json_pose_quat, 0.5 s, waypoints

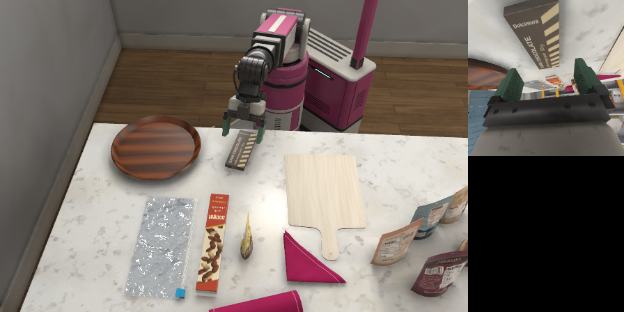R 508 383 63, 40 24 -89, -52 86 0, 90. Camera 1140 1069 986, -44 -51 -74, -75 66 -1
{"arm": {"position": [0.508, 0.383, 0.063], "rotation": [0.230, -0.259, 0.936, 0.065], "gripper": 0.090}}

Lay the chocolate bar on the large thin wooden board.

{"arm": {"position": [0.520, 0.390, 0.022], "rotation": [0.232, -0.259, 0.936, 0.065]}}
